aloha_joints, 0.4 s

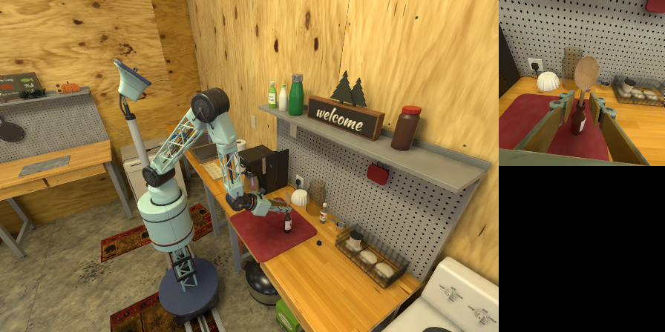R joints 60 43 134 -57 -58 3, 595 -494 1151, 86 -7 -50, -8 -100 0, 40. Torso joints 311. Base. Camera -47 -1288 2033, 41 76 -51, 86 -50 -6
[1.044, 0.743, 2.340, -0.997, -1.011, 0.053, 0.22, 0.311, 0.000, 0.000, 0.000]

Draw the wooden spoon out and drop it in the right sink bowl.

[1.044, 0.742, 2.340, -0.996, -1.011, 0.053, 0.00, 0.311, 0.000, 0.000, 0.000]
